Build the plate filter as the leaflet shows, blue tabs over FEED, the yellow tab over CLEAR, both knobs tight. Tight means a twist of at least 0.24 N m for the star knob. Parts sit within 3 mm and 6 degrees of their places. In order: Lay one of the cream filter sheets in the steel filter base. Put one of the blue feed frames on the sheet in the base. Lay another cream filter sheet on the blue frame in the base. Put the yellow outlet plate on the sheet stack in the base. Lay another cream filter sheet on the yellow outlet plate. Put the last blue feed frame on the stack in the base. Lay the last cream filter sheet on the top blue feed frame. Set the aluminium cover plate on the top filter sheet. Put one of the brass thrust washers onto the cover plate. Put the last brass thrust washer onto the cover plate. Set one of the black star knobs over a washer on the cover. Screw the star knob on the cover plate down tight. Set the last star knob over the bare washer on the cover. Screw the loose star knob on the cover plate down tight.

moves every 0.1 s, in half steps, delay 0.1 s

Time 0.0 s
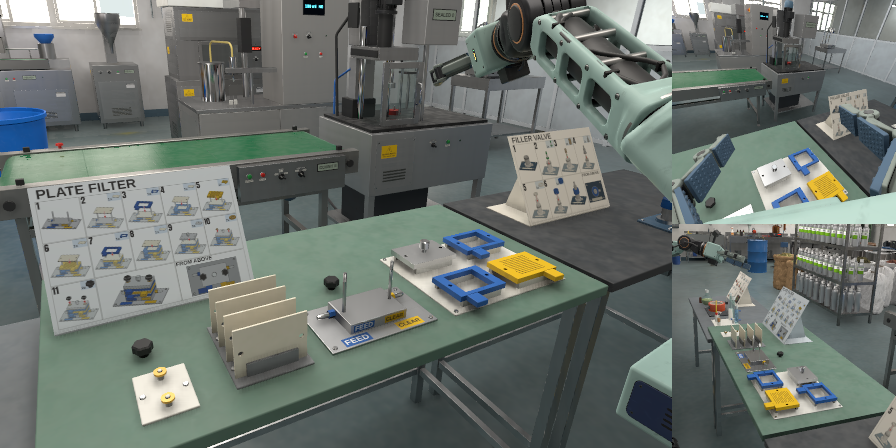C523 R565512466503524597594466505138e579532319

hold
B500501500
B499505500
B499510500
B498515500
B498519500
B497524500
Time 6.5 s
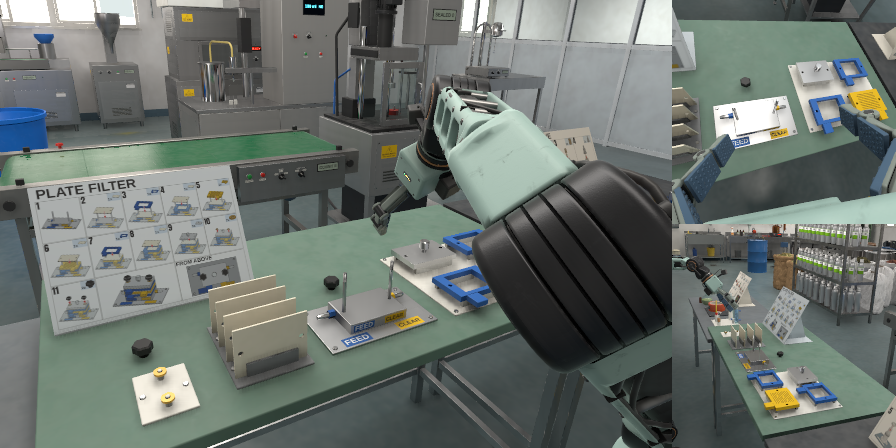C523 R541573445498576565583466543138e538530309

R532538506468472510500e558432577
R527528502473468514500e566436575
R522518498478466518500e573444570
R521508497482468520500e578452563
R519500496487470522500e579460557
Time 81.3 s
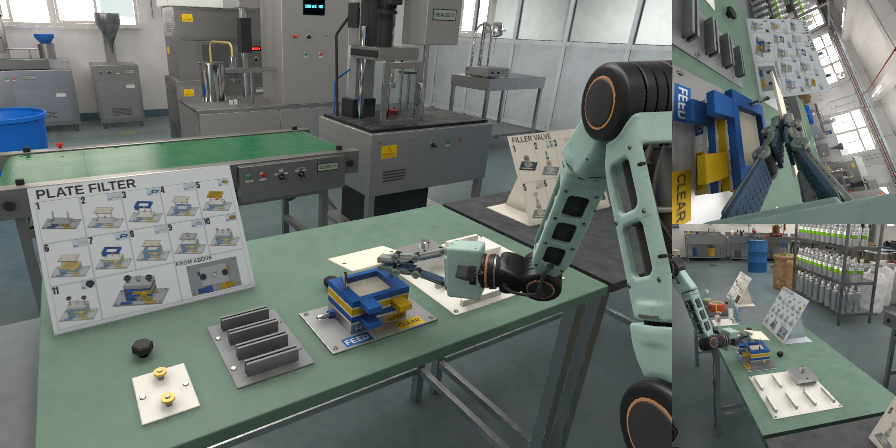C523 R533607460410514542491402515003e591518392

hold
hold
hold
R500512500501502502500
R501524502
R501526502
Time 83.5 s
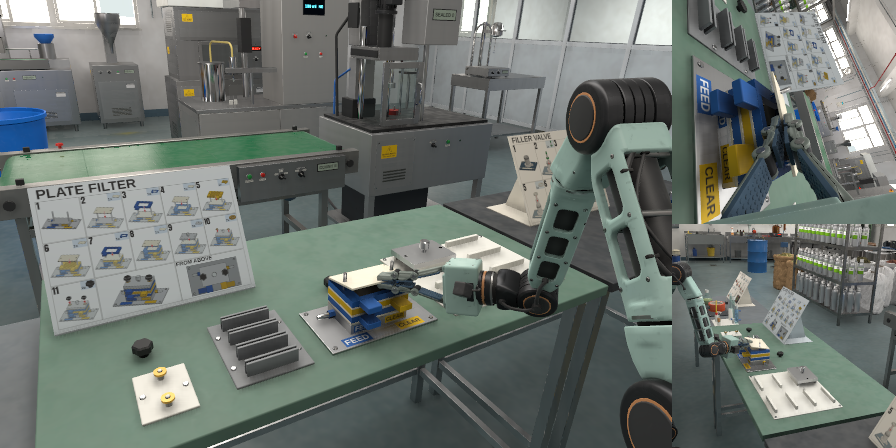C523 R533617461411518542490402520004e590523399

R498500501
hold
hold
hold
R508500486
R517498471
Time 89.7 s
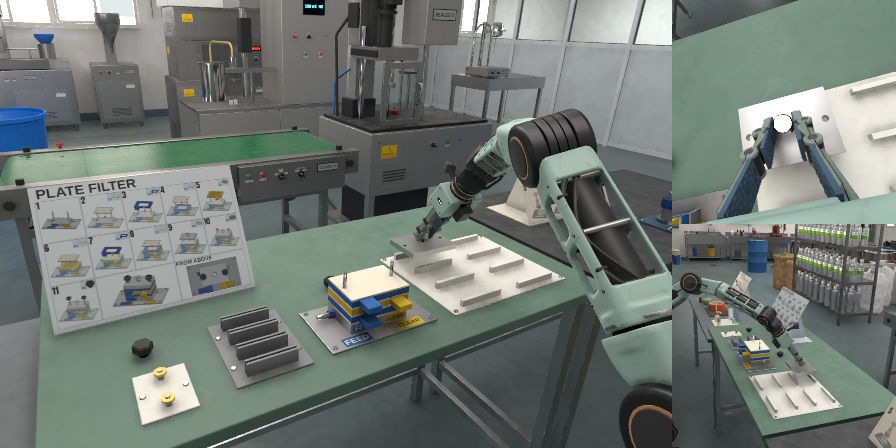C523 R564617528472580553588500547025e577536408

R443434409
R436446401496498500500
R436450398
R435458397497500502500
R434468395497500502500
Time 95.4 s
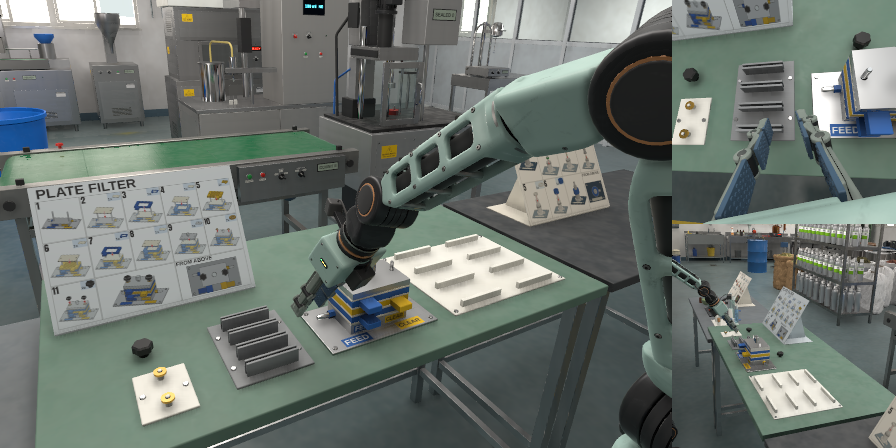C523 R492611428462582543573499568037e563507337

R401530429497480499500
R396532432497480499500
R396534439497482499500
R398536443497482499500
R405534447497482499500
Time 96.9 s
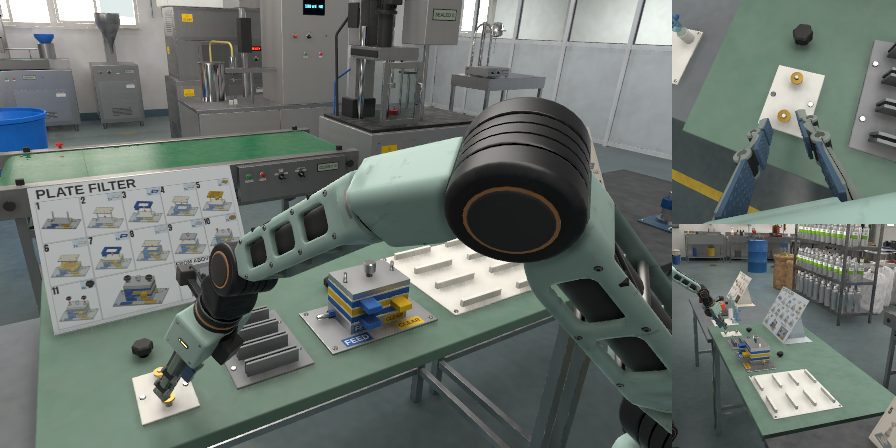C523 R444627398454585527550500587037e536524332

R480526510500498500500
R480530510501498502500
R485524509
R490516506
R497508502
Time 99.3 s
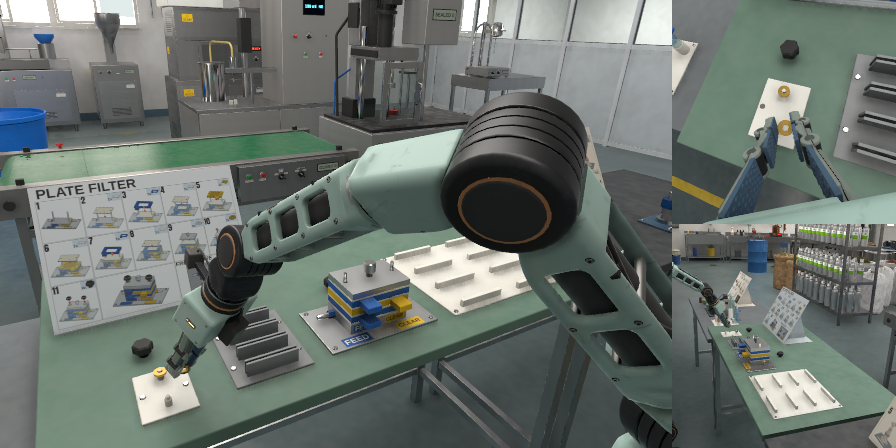C523 R447622407454584529552500585020e536524335

R590470572499512498500
R592470571499512498500
R591468569500512500500
R591468569500512500500
R589470570499512498500
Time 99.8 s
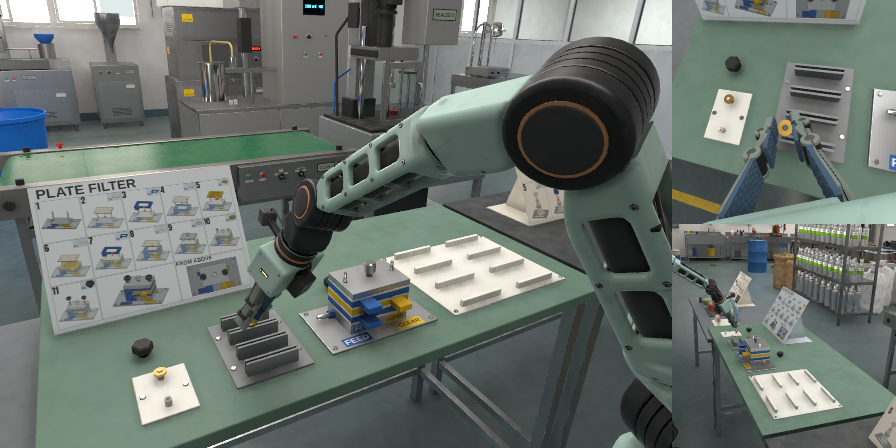C523 R472613426457584533561500579020e550514342

R590470572501512497500
R590470572501512497500
R589470570500512500500
R590470572500512500500
R592470571500512500500
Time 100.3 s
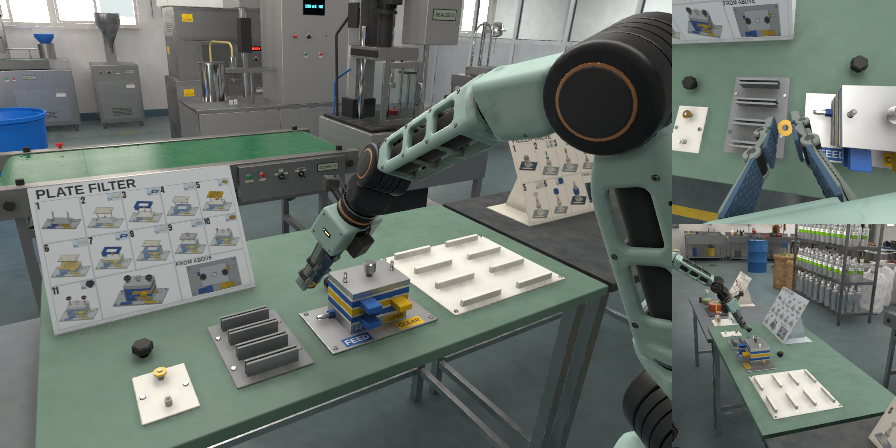C523 R497605446461584537569500572020e560509348

R591476569500512500500
R590482572500512500500
R591490574502514499500
R590498572502514499500
R580510564500510500500
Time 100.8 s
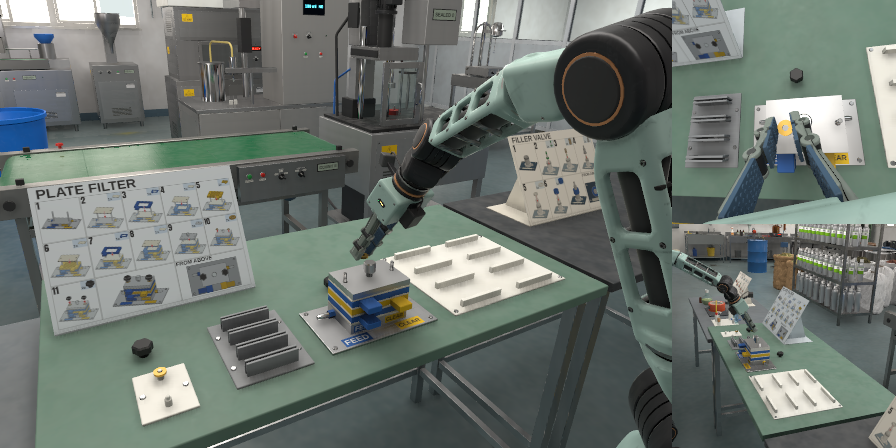C523 R523600465466584542577500563020e566507355

R567520553500508500500
R549522538502508499500
R529516520
R511510507
R504504502
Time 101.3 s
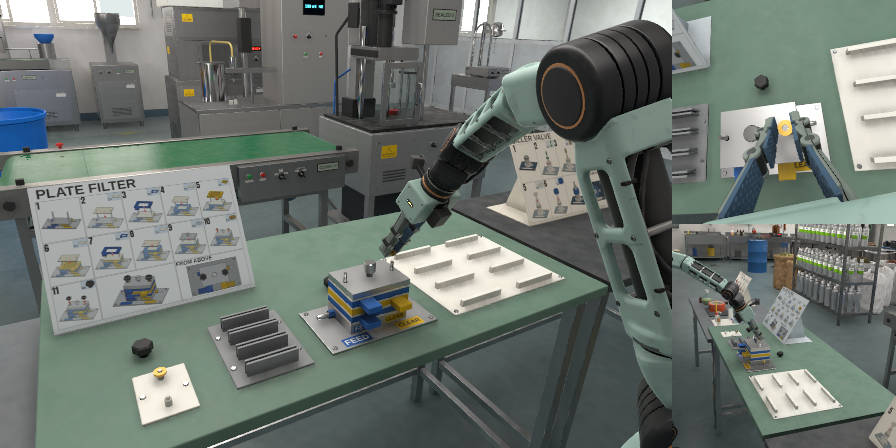C523 R537604476468584544581500559020e565510364

hold
hold
R500510500
R500520500499500498500
R500522500
R502518499
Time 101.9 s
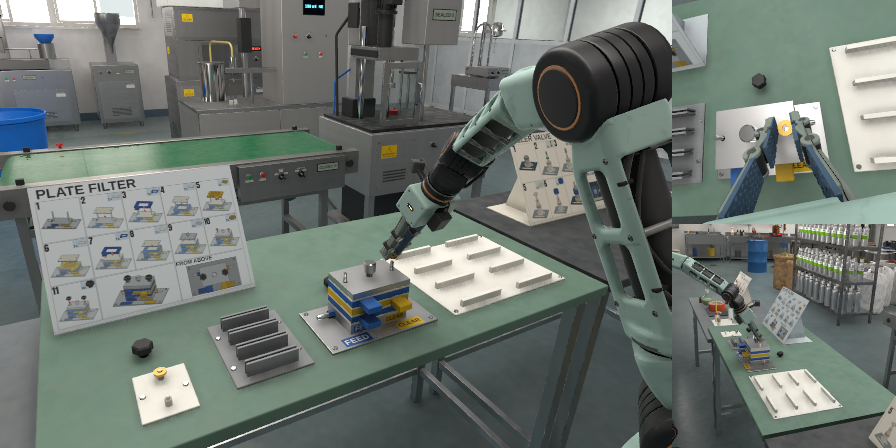C523 R537607476469584544581500559020e564510365

R502516499
R500514500
hold
hold
hold
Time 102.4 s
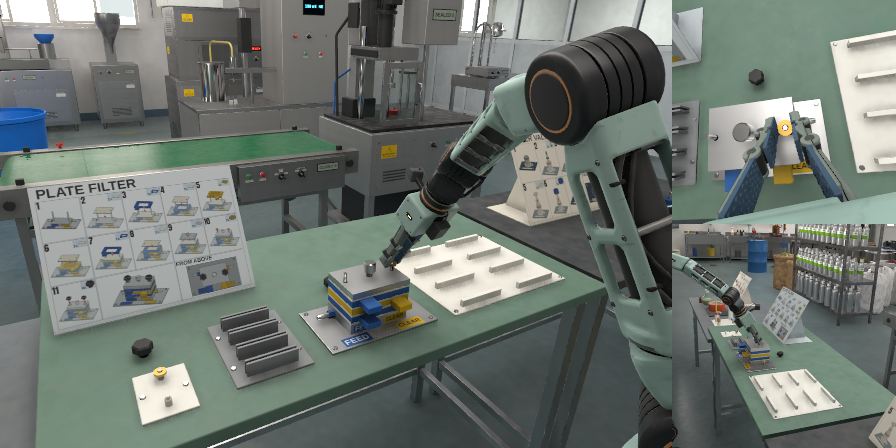C523 R537611476469585543581499558020e564511367

R500504500
R500510500
R500512500
R500510500
hold
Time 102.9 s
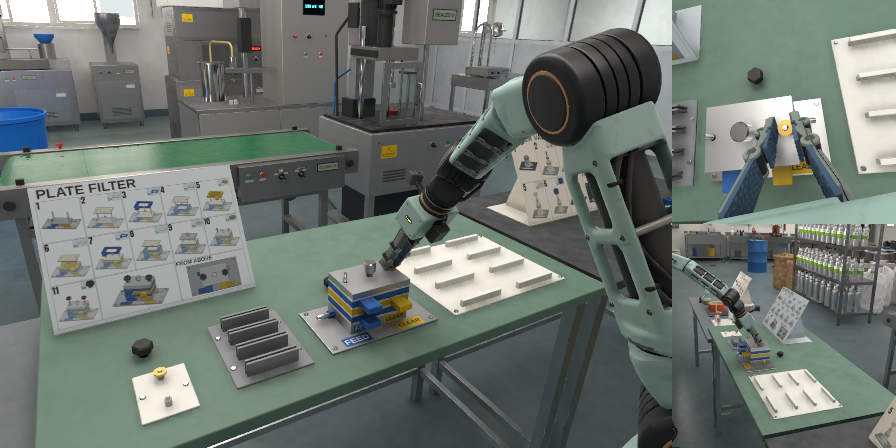C523 R537612476469585543581499559020e563512367

hold
R500500500
hold
R500500500500500500513
hold
hold
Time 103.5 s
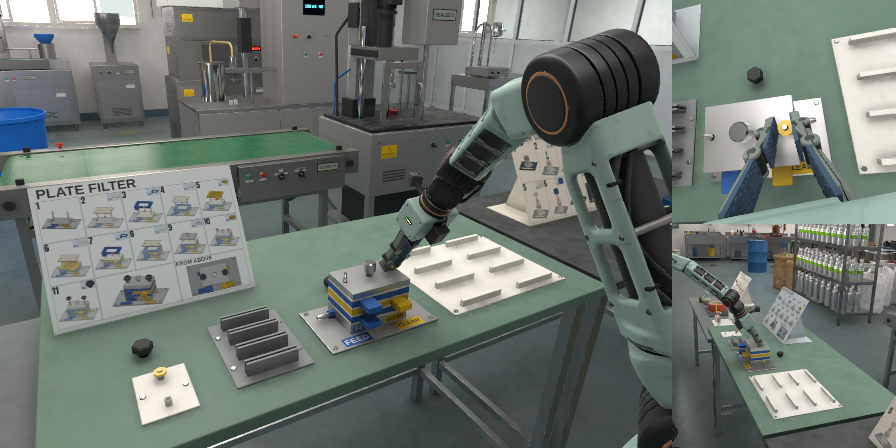C523 R537613476469585543581499559023e563512368

hold
hold
hold
R504478495
R502456485
R479450457500498500500
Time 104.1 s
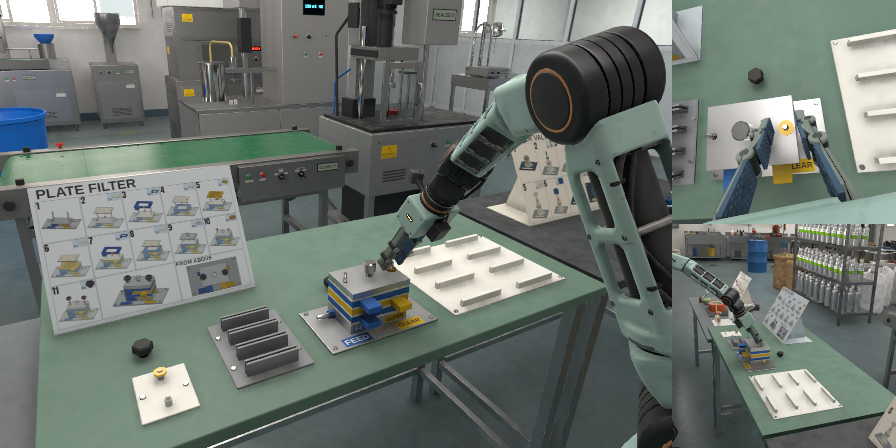C523 R538610475469585544581499558033e564511367

R448460433500494500505
R422476421500490500500
R411492418500488500500e505490450
R401504422500488500500
R396510425500488500500
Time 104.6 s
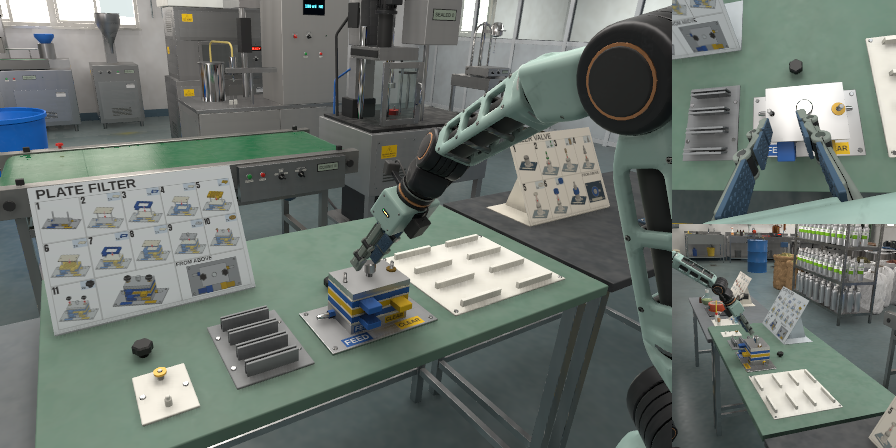C523 R519602456466584542576499565038e569506352

R396518432500488500500
R394524436498488501500
R392528441498488501500
R389532443501488502500
R391536447501488502500
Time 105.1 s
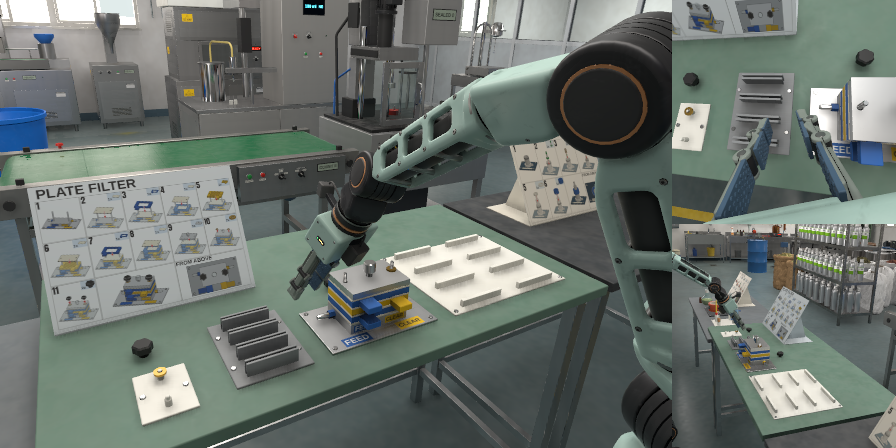C523 R490608438461584537569499573038e560509346

R392536448501488502500
R390536449501488502500
R388536446501488502500
R389536448499488503500
R392536448499488503500
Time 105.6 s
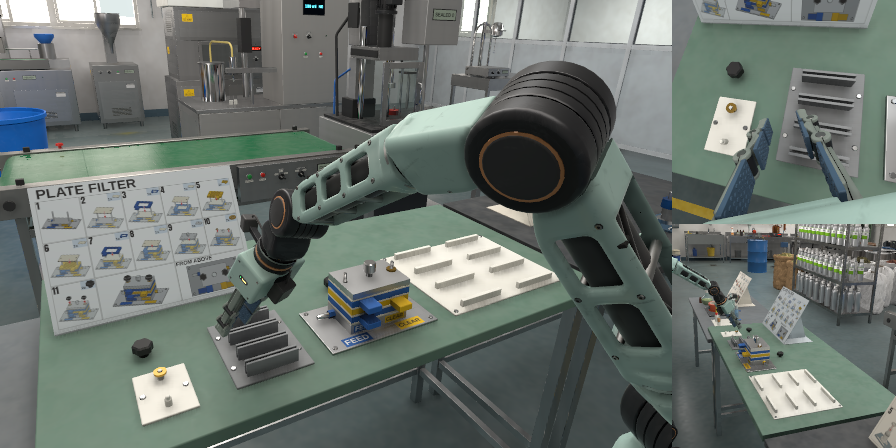C523 R459618424457584534560499580038e543518342

R403532456501490502500
R413526461501492502500
R436520471501494502500
R460512480499494503500
R481504492
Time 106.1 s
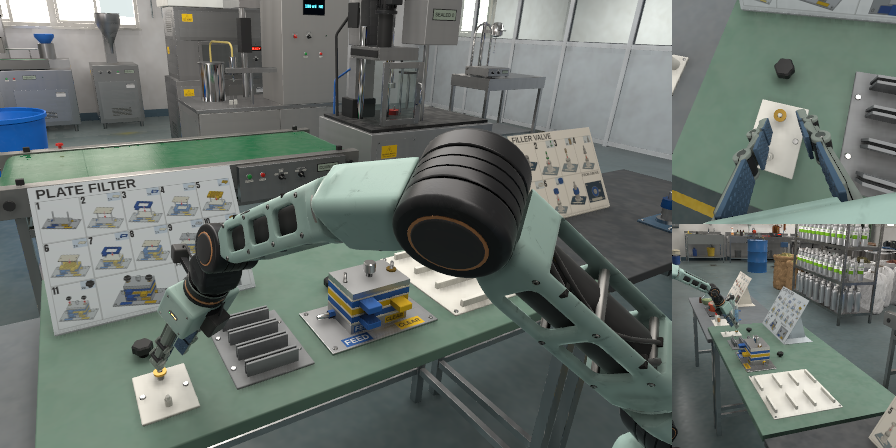C523 R436626413455584530554499584038e529531338

hold
hold
hold
R496510505
R491522508
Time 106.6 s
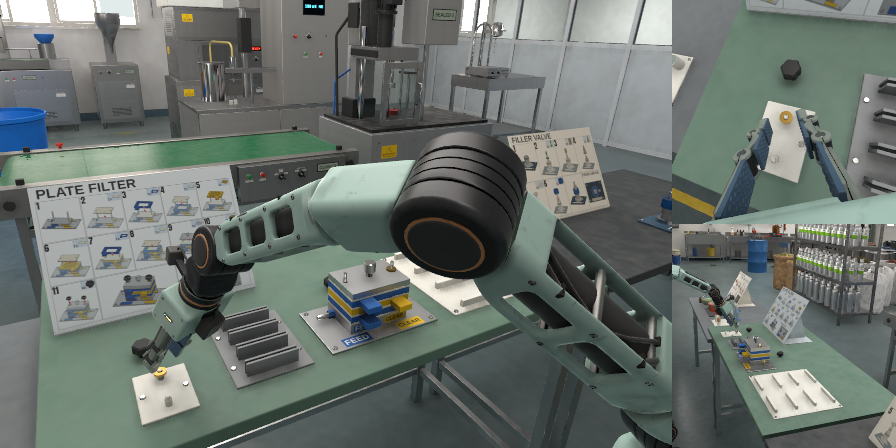C523 R435627413453583530553500585038e528532339

R486532511
R484532512
R487526510503500501500
R490518506
R495508503
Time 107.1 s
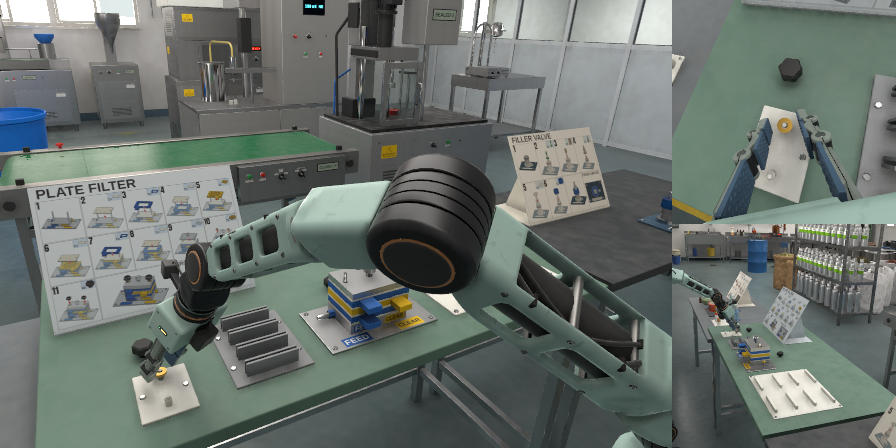C523 R431634416453583530553499585038e524537342

hold
hold
R500500500498500501478
hold
R500500500500500500500
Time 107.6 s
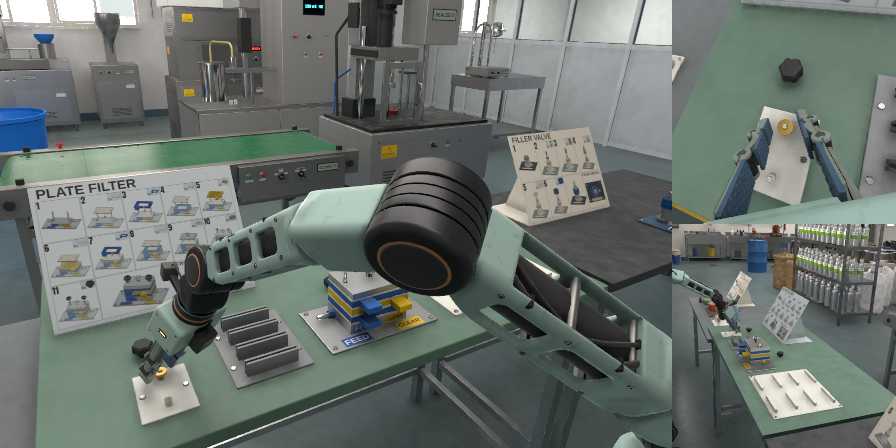C523 R431635416453583530553500585035e523538343

hold
hold
R501500502
R501500502500500500495
hold
hold
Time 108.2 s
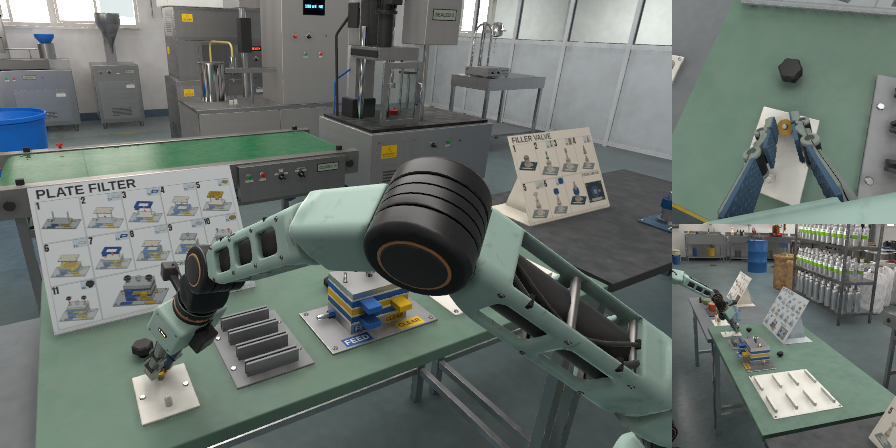C523 R431635416453583530553499585020e523538343

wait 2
R502476499
R508452505
R537440519500502500500
R568440539500506500500
R590448553500506500500
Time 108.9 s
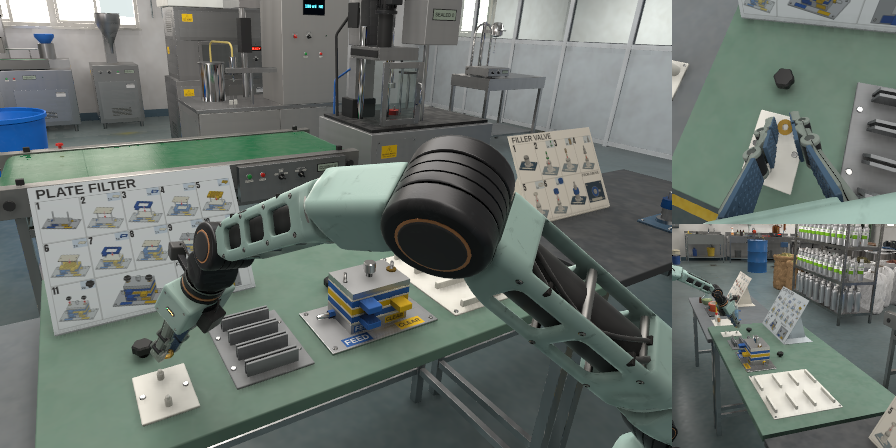C523 R436625419453583531554499584020e527533342

R602460560499506498500
R607468561499508498500
R607468561499508498500
R606466560499508498500
R607466561499508498500
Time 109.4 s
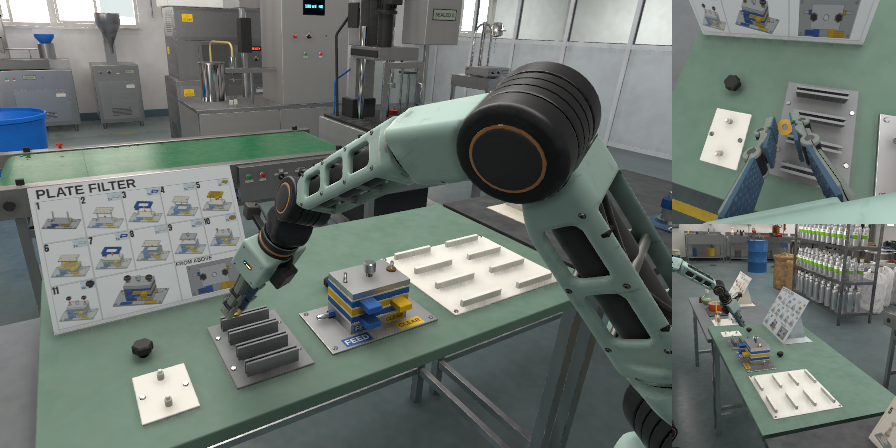C523 R464614435455583534560500580020e543519348

R604468561499508498500
R604472561499508498500
R605474563499508498500
R604476561500508500500
R597484556500506500500
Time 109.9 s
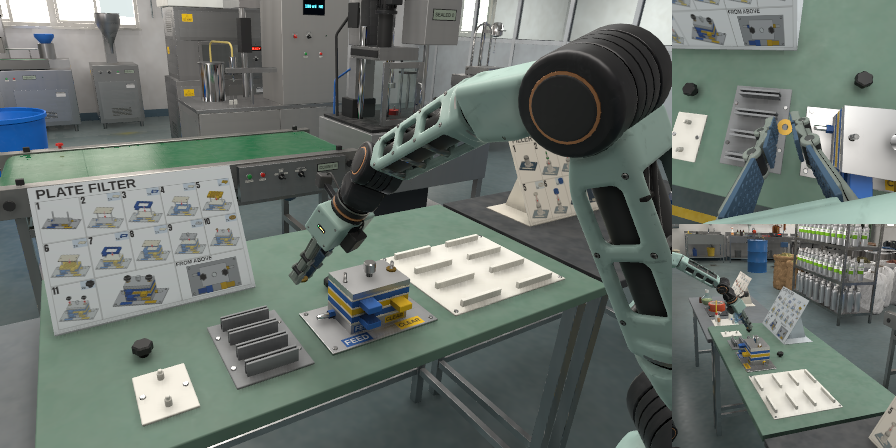C523 R494606452458583536565500576020e558511354

R586490549500506500500
R561498536
R539504523501504497500
R519504512
hold
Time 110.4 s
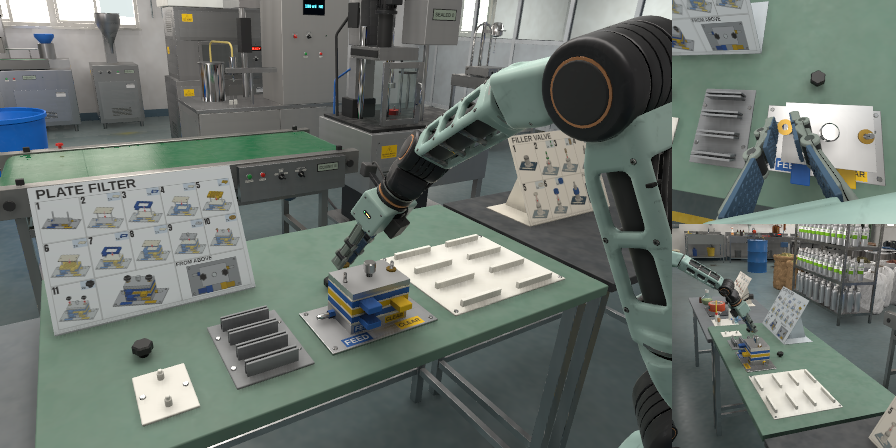C523 R512604462460583538569500573020e565509359

hold
hold
R499512498
R499522498
R498522501
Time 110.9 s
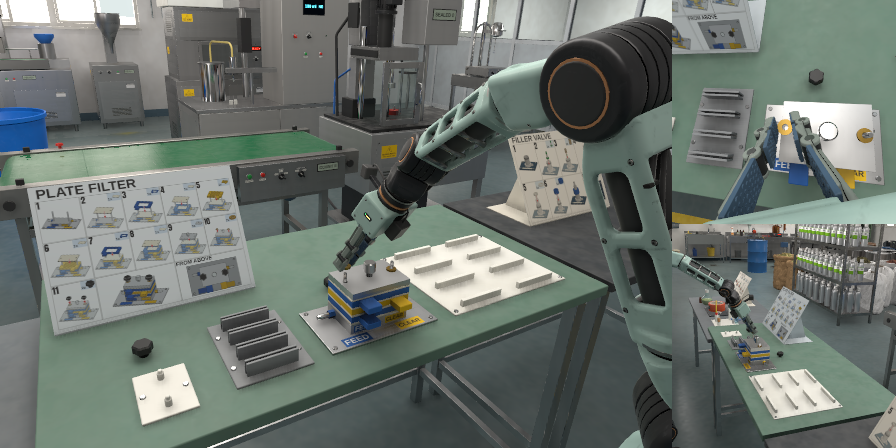C523 R512606462460584538569499573020e564509359

R500516500
R500514500
R500514500
hold
hold
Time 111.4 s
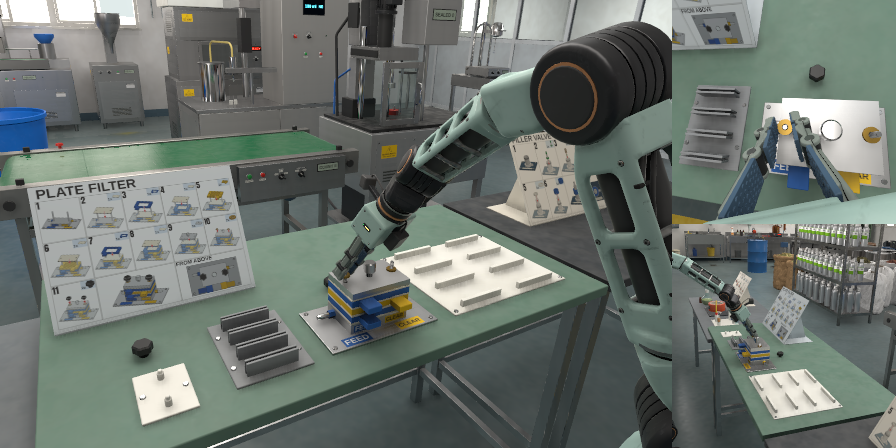C523 R512611462460583538569499573020e563510361

hold
R500504500
R500510500
R500512500
R500510500
hold
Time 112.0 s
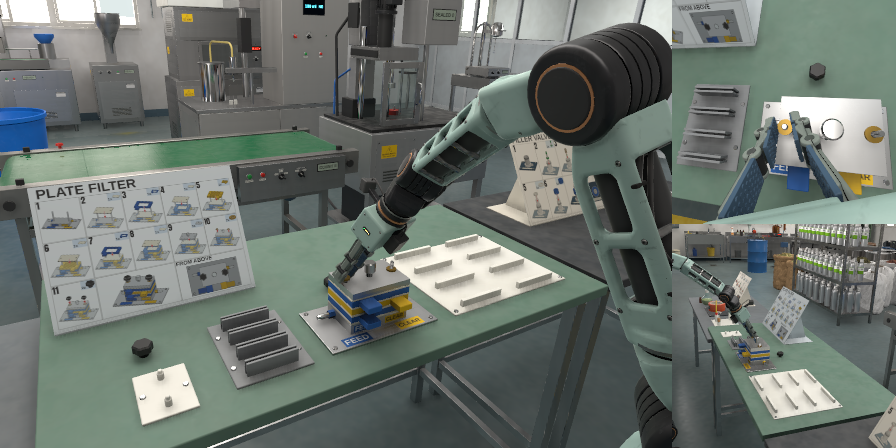C523 R512612462460583538569499573020e563510362

R500502500
hold
hold
R500500500500500500513
hold
hold
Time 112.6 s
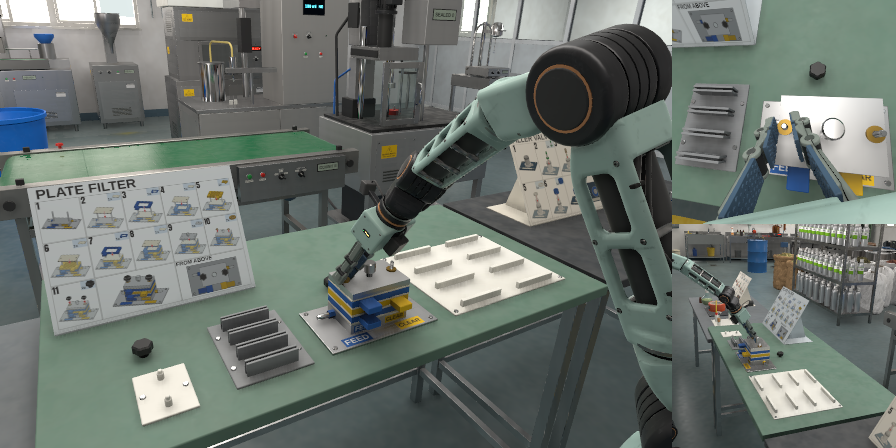C523 R512613462460583538569499573022e562510362

hold
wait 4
R501502502
hold
hold
hold
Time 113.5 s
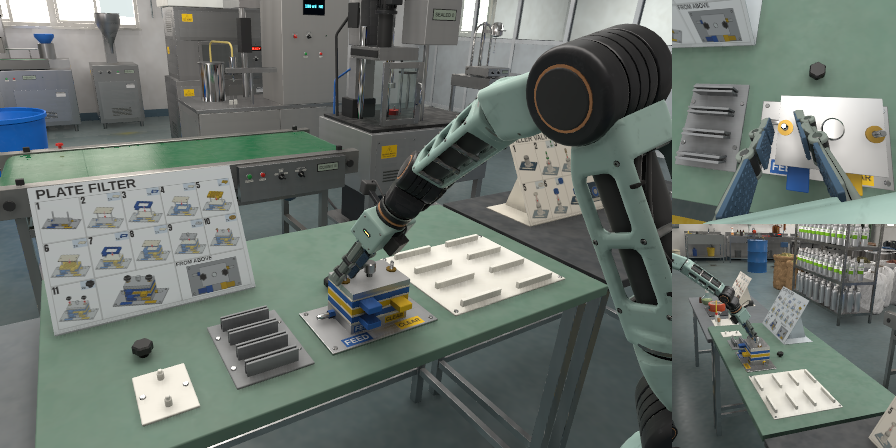C523 R512613462460583538569499573033e562510362

R502484496
R506466499
R502454522495510499500e483506491
R494458552490520495500e446528511
R485490579485526490500
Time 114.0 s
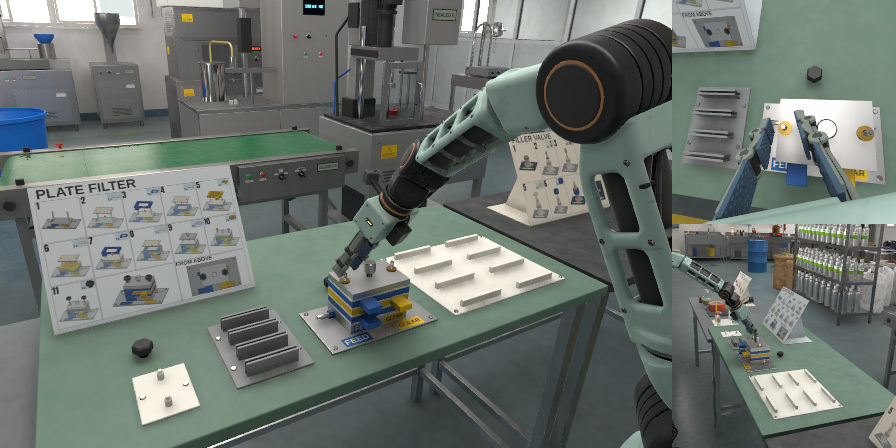C523 R513607463462584538571500570033e562510360

R482526595484532489521
R482556595487532489500
R481570581488526491500
R486570567491520494500
R489566551493516497500
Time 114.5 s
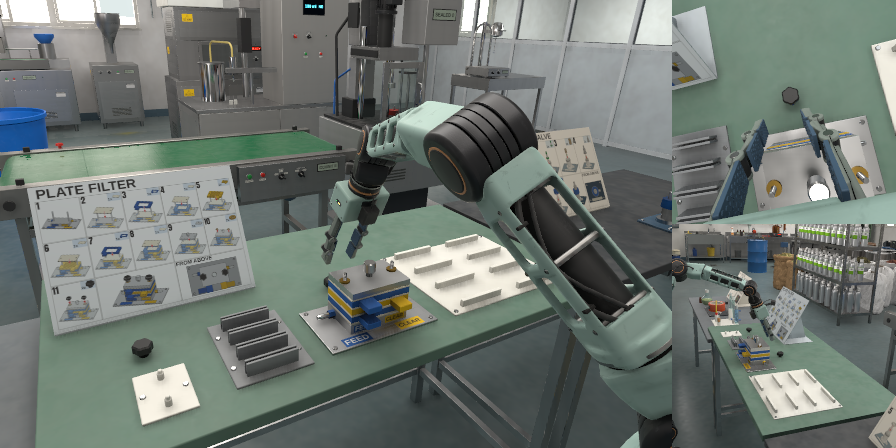C523 R509614486480592533587501549054e541531378

R492546533497512499500
R496528521499506498500
R499514510500502500500
hold
hold
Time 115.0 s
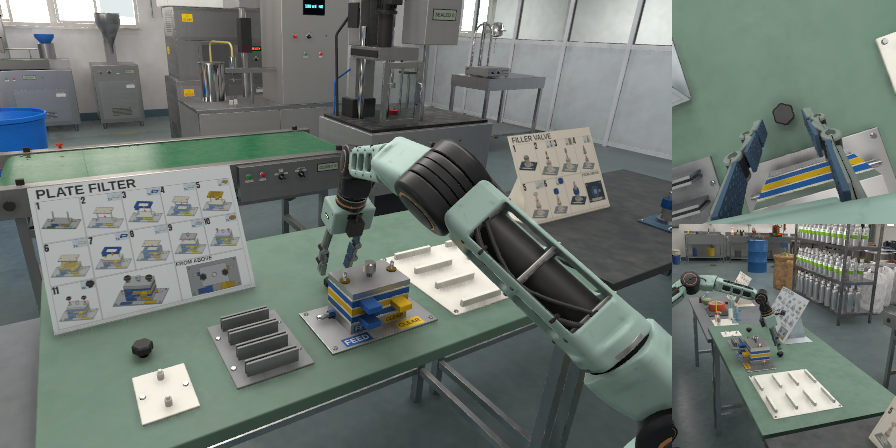C523 R507626495486594530591500541054e537544388

hold
hold
hold
R498498501
hold
R500500500
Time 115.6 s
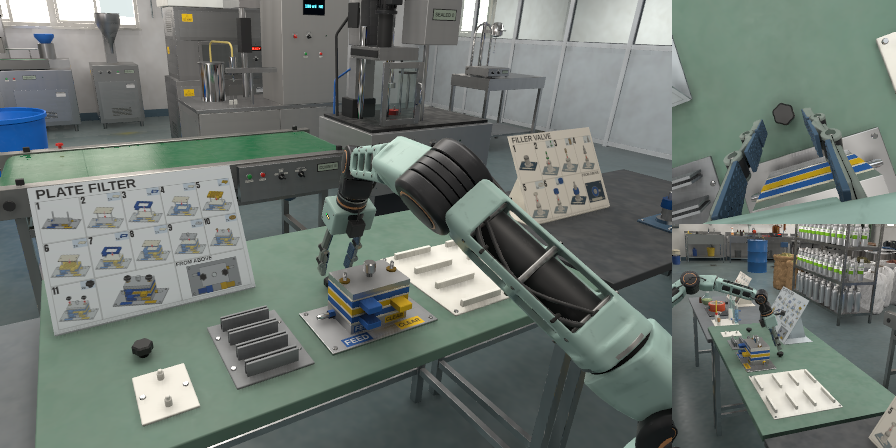C523 R507625494485594531591501541054e537544388

hold
hold
R497514502
R495530508
R495542510500502500500
R494544513
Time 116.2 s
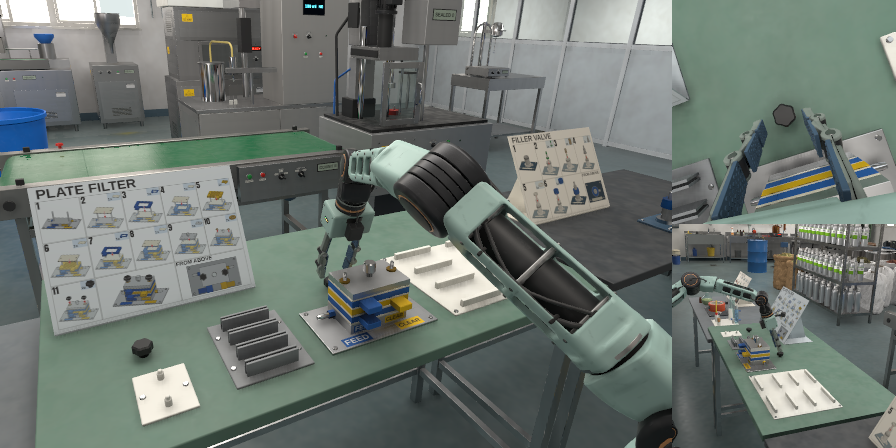C523 R506629495486594531591500541054e536546389

R495538510
R496526509
R498512504
R500504500
hold
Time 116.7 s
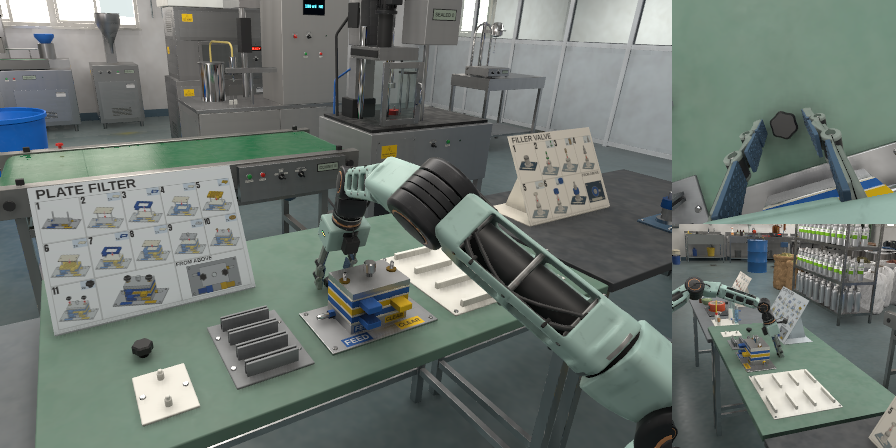C523 R505637498486594531592501540054e535551392

R500500500500500500460
R500500500499500498460
R500500500499500498460
R500500500500500500460
R500500500500500500464
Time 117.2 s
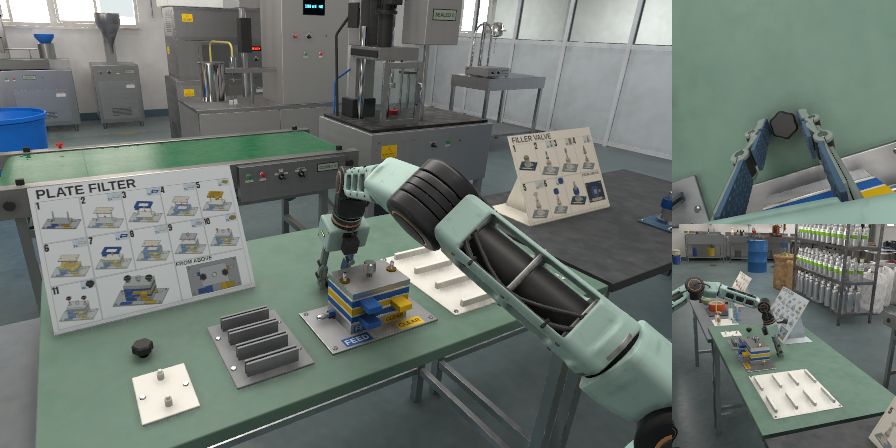C523 R505637498486594530592500540036e535551392

R500500500
hold
hold
R500478500
R503452498
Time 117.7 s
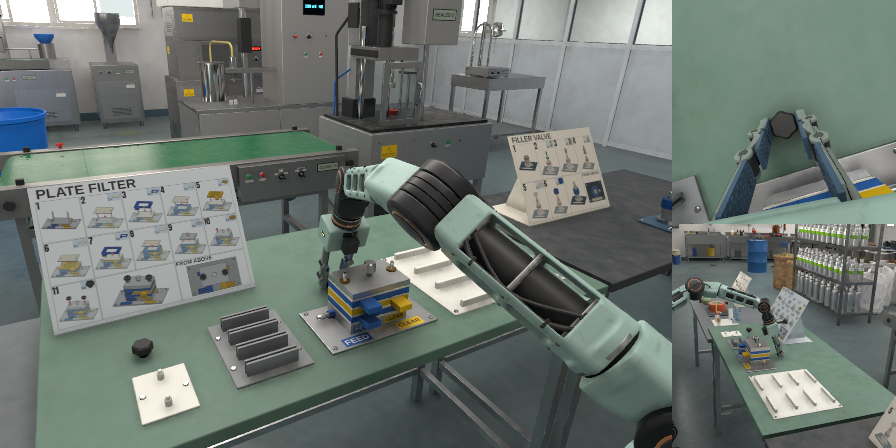C523 R505637498486594530592500540035e535551393

R516424488
R532408476
R553408464500498500500
R570418453
R577426446e532426441
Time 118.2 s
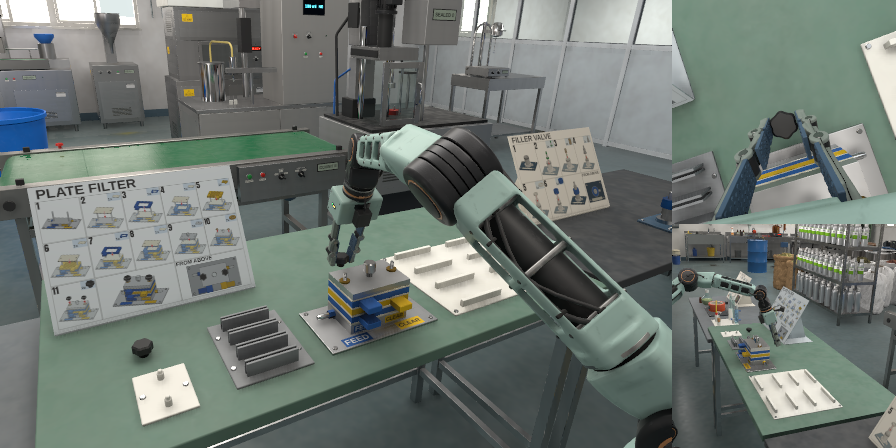C523 R512617493486594531591500541035e540538385

R581432444
R577448446
R572464452498500497500
R552490466
R533508478
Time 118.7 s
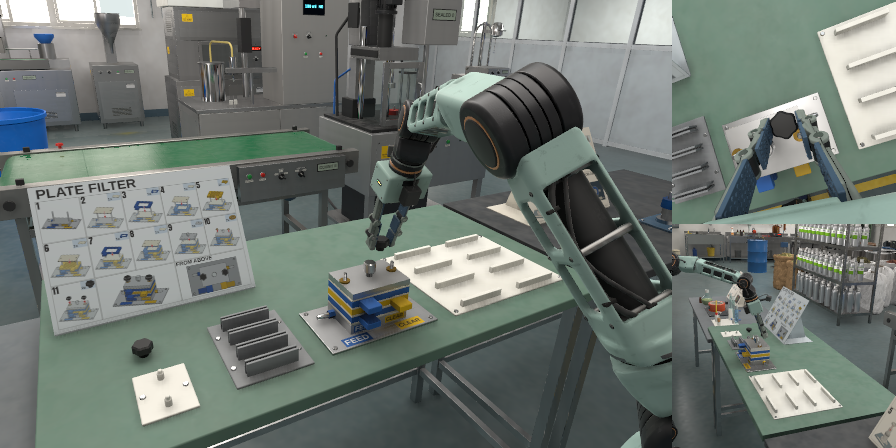C523 R533601479486594531591500541035e551519370

R515512491
hold
hold
R500512500
R501522497
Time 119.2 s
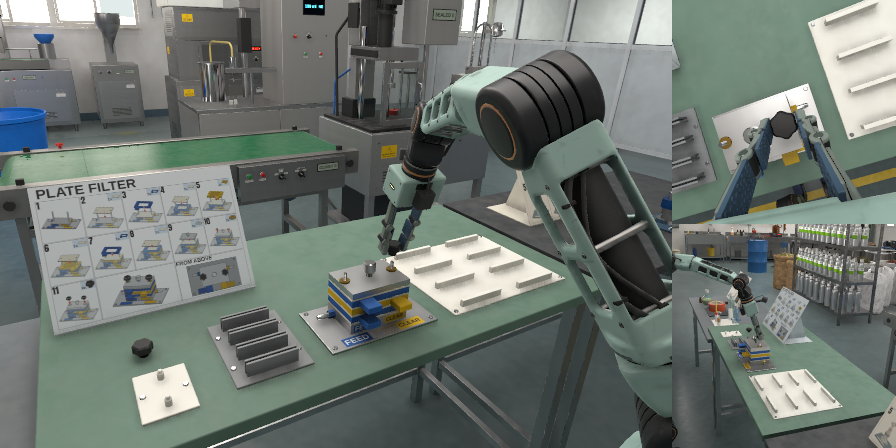C523 R537602476487594531591499541035e552517368

R500524500
R500520500
R500518500
R500516500
hold
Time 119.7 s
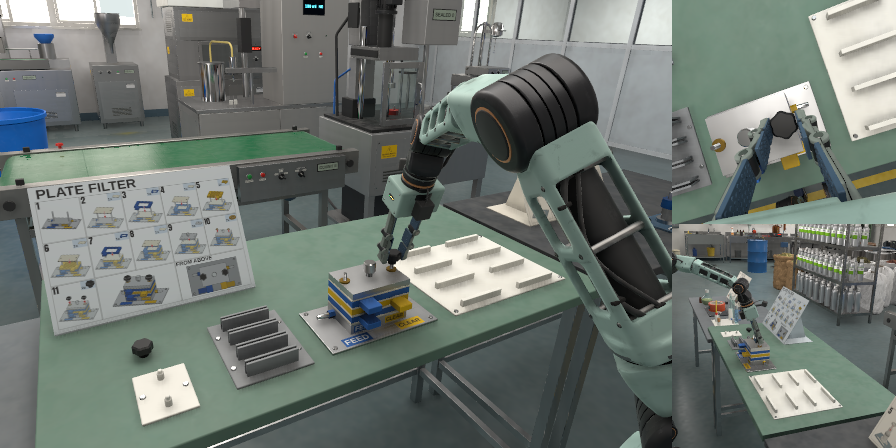C523 R537608475487594531591499541035e552518369

hold
hold
R500500500500500500512
hold
hold
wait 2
